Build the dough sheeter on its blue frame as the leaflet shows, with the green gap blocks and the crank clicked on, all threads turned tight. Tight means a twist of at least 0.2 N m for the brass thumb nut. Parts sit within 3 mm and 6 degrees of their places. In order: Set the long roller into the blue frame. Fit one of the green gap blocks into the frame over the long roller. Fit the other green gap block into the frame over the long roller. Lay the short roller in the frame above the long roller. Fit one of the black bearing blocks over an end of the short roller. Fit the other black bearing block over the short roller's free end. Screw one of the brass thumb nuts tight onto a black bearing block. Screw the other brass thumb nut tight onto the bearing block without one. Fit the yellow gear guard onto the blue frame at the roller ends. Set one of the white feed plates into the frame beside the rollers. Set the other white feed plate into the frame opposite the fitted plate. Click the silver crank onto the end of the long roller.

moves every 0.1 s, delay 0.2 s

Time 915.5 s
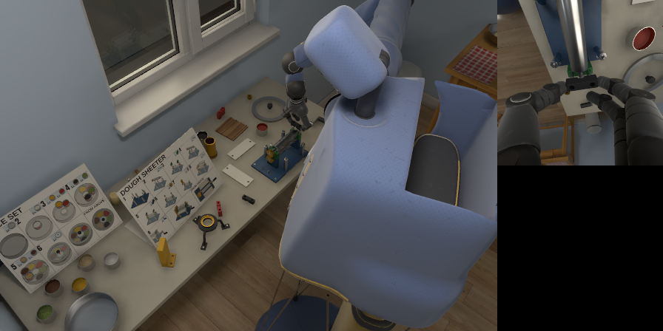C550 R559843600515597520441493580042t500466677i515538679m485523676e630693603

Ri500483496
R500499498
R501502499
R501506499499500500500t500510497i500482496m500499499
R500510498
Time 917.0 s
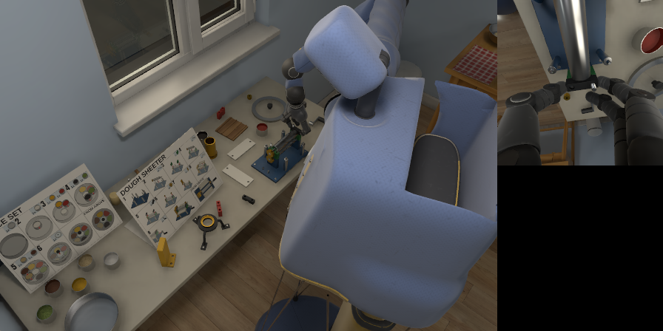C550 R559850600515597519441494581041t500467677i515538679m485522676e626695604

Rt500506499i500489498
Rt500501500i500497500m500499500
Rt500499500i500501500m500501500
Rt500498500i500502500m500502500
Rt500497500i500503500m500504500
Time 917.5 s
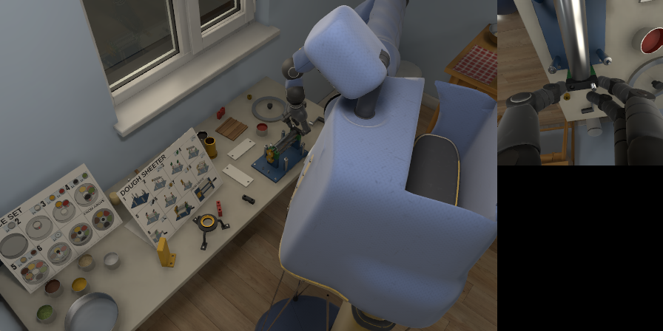C550 R559850600515597519441494581043t500466677i515539679m485522676e626695604

Rt500495499i500505499m500508500
Rt500495500m500513501
Ri500501499m500512501
Ri500497499m500509501
Ri500495500
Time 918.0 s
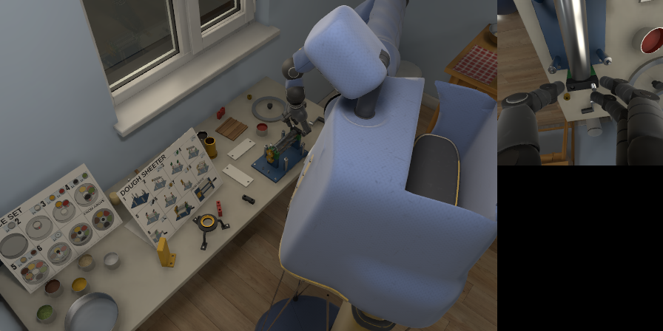C550 R559850600515597519441494581057t500460677i515544678m485535677e626695604

R500496499m500502501
R500488499
R499479496500499501500
R496470490500498501500
R489468483499497502500t500498500i500501500m500502500e514497494
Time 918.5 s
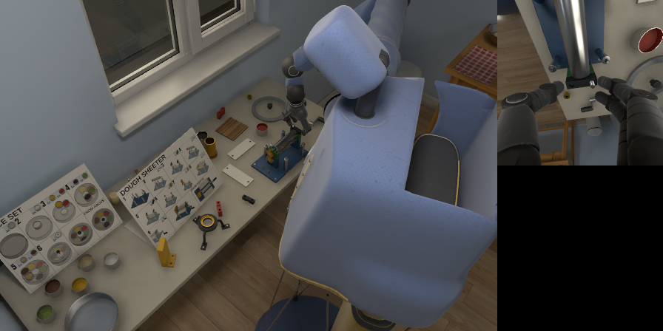C550 R559846599514597519441493580058t500459677i515540678m485539678e629693603

R480477470498494503500e505503498
R472487460497491504500e492504505
R469491456497490504500i500501500
R470493455496490505500
R470495455495491505500
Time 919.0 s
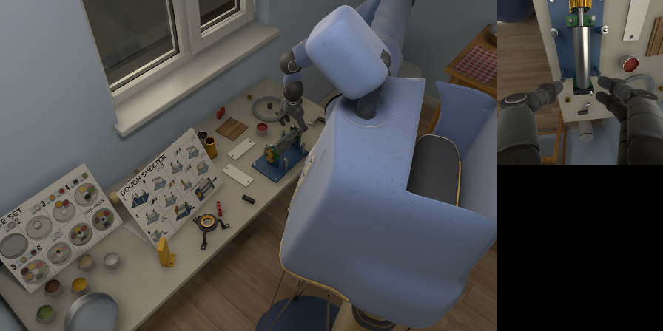C550 R549835585507598517433492573060t500458677i515540678m485541678e630693603

R471498456495491505500
R470502456494490506500
R470507457492490506500
R471512458491491506500
R472517460489491506500
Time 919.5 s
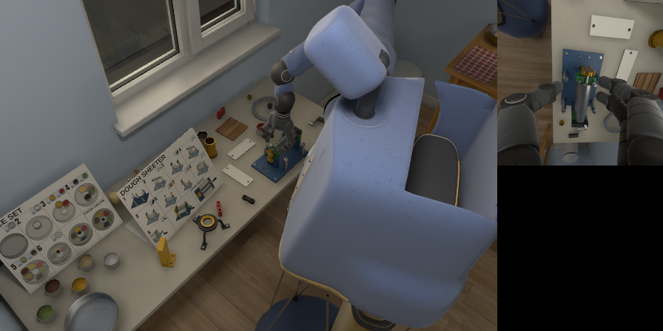C550 R530836559494600506420492559061t500458677i515541678m485541678e613698608

R473522462488491507500e481506504
R474526463487491507500e479509503
R474527464487492507500e480513503
R476528464487492507500
R476527465488492508500
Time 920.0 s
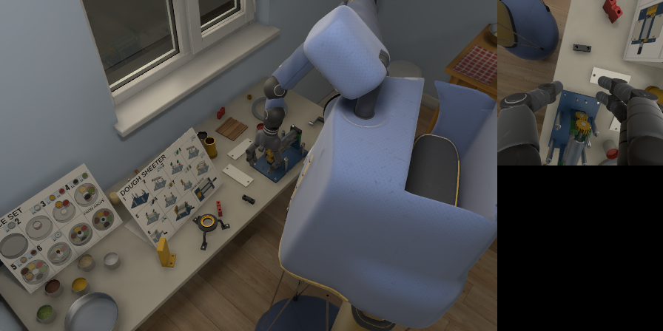C550 R514849537484597483412494547061t500458677i515541678m485541678e597705611

R477528467488493508500
R482531475491494507500
R488530483494496505500e480519498
R495524492e485513498
R498516498
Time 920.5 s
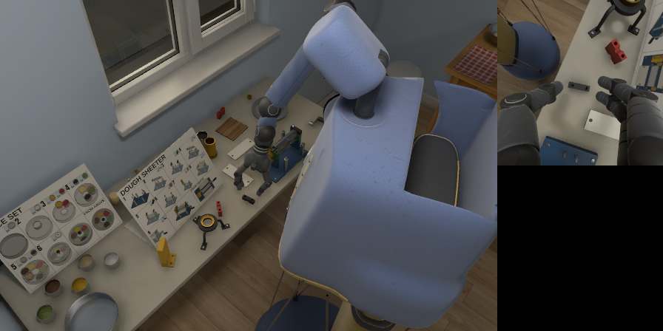C550 R504864522478591465408492537061t500458677i515541678m485541678e585714610

R501508500
R502503500
hold
hold
hold
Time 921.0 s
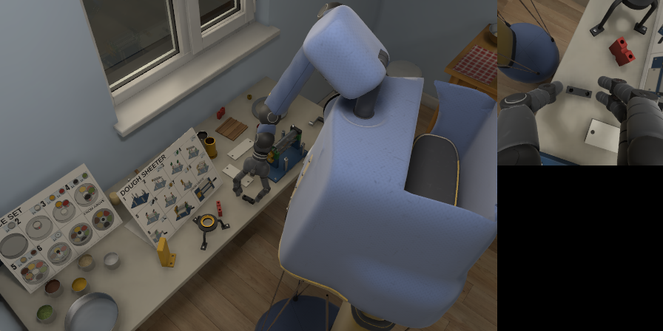C550 R503870521477590463408491537061t500458677i515541678m485541678e580719610

hold
R500507500499500500500
R500515501
R500517500
R501514499
R501507499
hold
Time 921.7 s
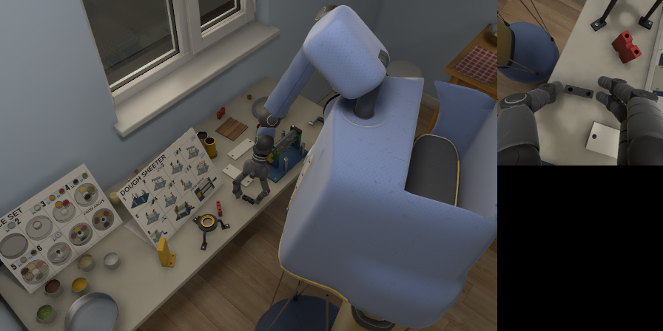C550 R503876522477590462407492537061t500458677i515541678m485541678e578722609

hold
Rt500504500i500496500m500496500
Rt500505500i500495500m500495500
Ri500495500m500495500
R500500499t500505500i500495500m500495500
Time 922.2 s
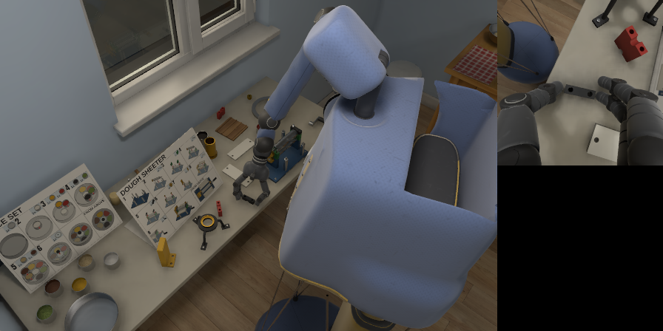C550 R503878522477590462407492537058t500459677i515539678m485539678e577723609

Rt500503500i500498500m500498500
Rt500513497i500491498m500491498
Rt500523494i500484496m500483496
Rt500526491i500482494m500479494
Rt500521494i500490497m500480495
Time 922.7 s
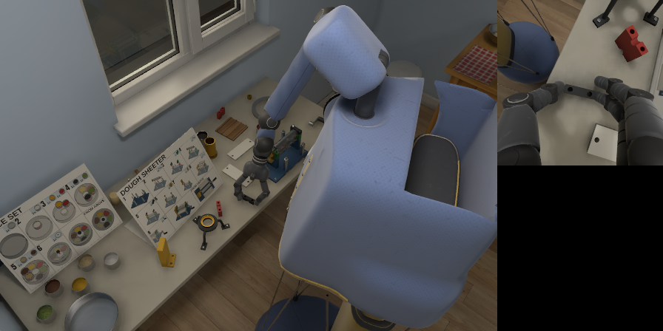C550 R503878522477590462407492537050t500463677i515533678m485536678e577723609

Rt500516496i500496500m500480496
Rt500509498i500504502m500483497
Rt500505499i500507503m500485498
Rt500503500i500508503m500488499
R501498499t500501500i500508502m500490499
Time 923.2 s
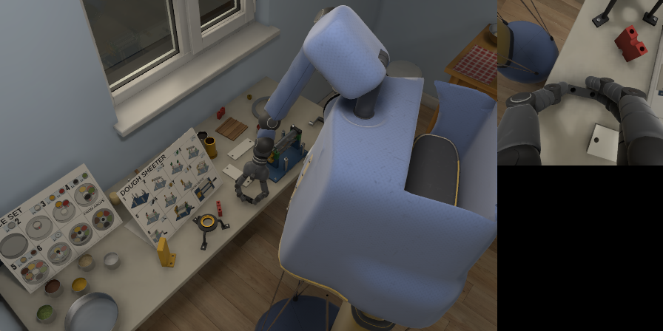C550 R503878522477590463408491537039t500468676i515519675m485539678e577723609

R501491499t500501500i500506501m500491499
R501482499t500501500i500505501m500493499
R503470503502501500500e513480504
R506461508505502500500t500504499i500501500m500491498e521475504
R512462517510503499500t500506498i500499499
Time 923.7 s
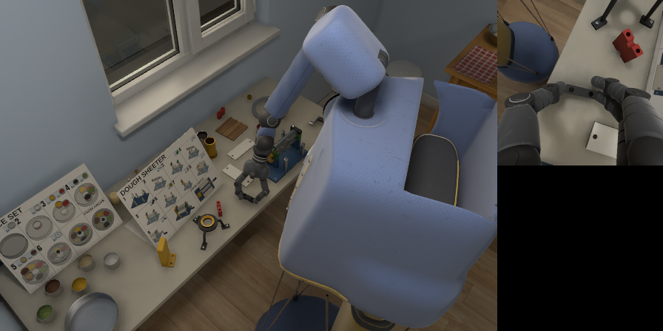C550 R503873522477590463408491537047t500464677i515529678m485537679e581718610

R518468526514504498500m500491498
R520471532515505498500t500507498i500498499m500490498
R522471535515506498500t500509499i500497500m500488498
R523471537511506499500t500511498i500496500m500487498
R522471538505505500500
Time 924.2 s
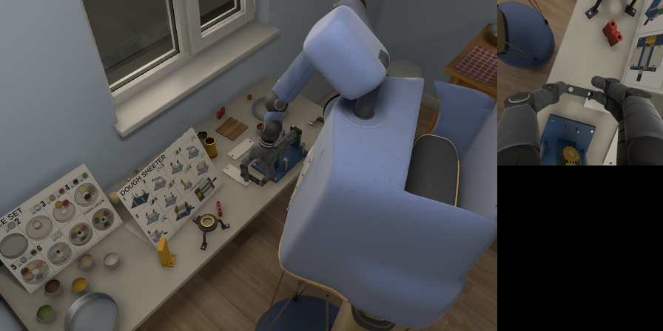C550 R511855536476596485410484541046t500464676i515528677m485537678e599706610

R523472537498504501500t500508498i500499500m500489498
R522473536493503502500t500504499i500503500m500491498
R521473537488502502500t500503499m500492498
R521473538485502503500t500502500i500504501m500493499e556481477
R518485532486501503500i500503501e538490483
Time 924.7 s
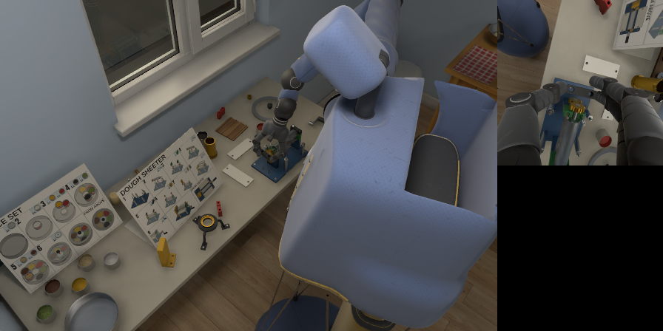C550 R524840557474595486414484549045t500465677i515527677m485537679e631692602

R514500524488501502500t500505499i500501500m500491498e517497492
R507511513493501501500i500499500
R503515504i500499500
R500510499m500492499
R500504498
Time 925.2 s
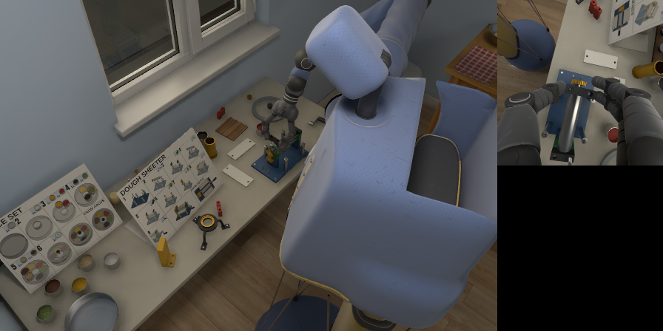C550 R531837570470590468416491553047t500464677i515529677m485536678e641690597

R501500498m500493499
Rt500504499i500501500
hold
hold
Rt500505499m500492498
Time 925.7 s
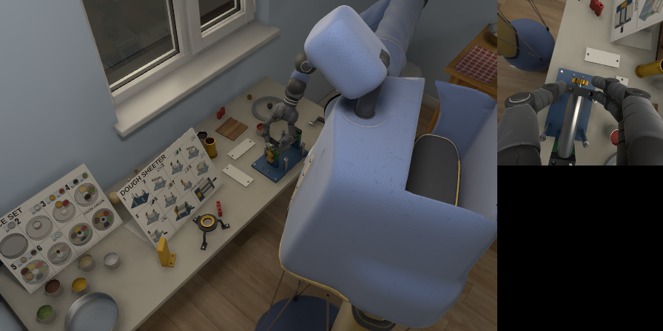C550 R531840570470590468416491553046t500464677i515529677m485537679e639690598

Rt500506499i500499500m500491498
R500501498500499500500
R500503498
R500505499
R501505499m500492499
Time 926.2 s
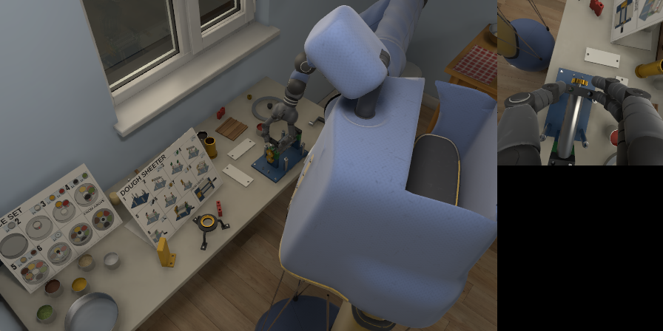C550 R530841569470590467415491553046t500464677i515529677m485536678e638691599

R501503499t500505499m500493499
Ri500501500
Rt500504499
hold
R500499498
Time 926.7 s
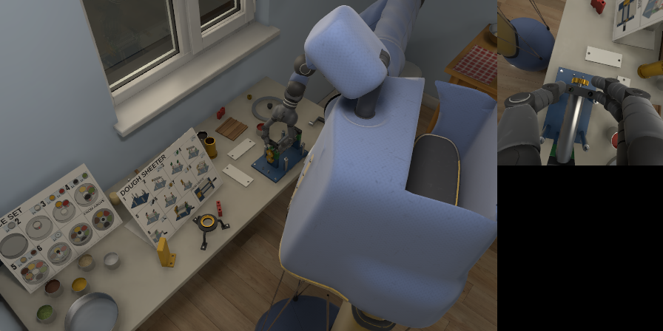C550 R531843570470590467415491553046t500464677i515529677m485537679e637691599

R500502498t500506499i500499500m500491498
R501506498
R501509499499499500500
R501511499
R501511499500500500500m500492499
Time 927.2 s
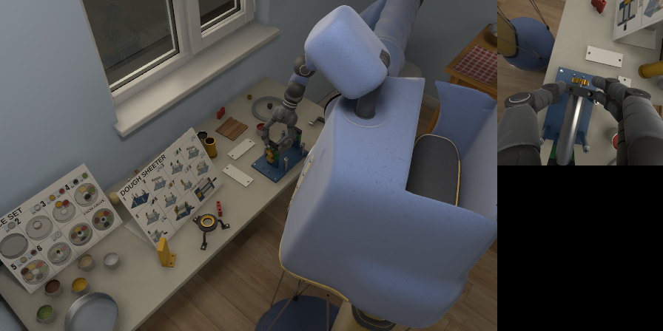C550 R531845569470590467415491553046t500464677i515529677m485536678e635692601

R501509498t500505499
R500504498i500501500m500493499
Rt500504499
Rt500503499
Ri500501500
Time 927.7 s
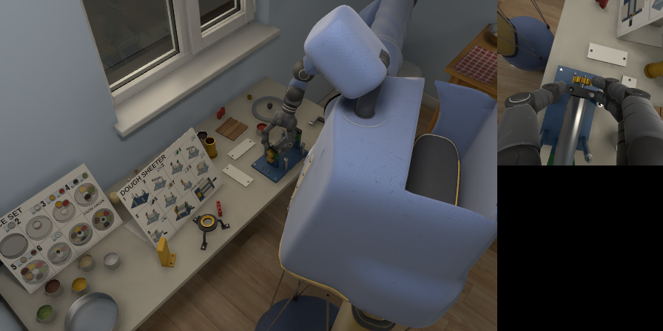C550 R531850569470589466415492552046t500464677i515529677m485537679e632693602

Rt500505499
Rt500506499i500499500m500490498
Ri500498499m500491498
Rt500502500i500499500m500496500
Rt500499500i500501500m500501500
Rt500498500i500503500m500502500
Rt500496500i500505500m500503500
Rt500495500i500506500m500504500
Rt500497500
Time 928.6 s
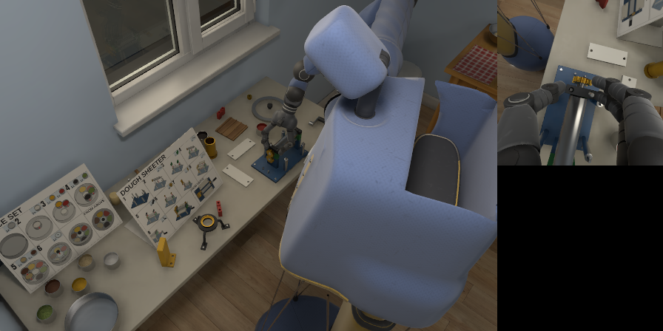C550 R531850569470589467415492552051t500462677i515531677m485539679e632693602

Ri500506501m500501500
Rm500499500
R501492499
R501483499i500502500
R503474499502498500500
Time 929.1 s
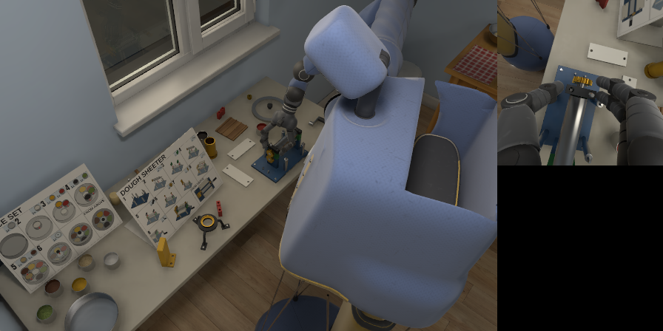C550 R531849569471589466415492552058t500459677i515538678m485541679e633693601

R506469499505495500500t500503500i500497500m500497500
R509477499508491501500t500511500i500488500m500488499e519495491
R512491500511488501500t500512500i500488500m500487499e513498494
R513499500512487501500t500508500i500494500m500492500
R513500500513486500500t500506498i500495499m500495499
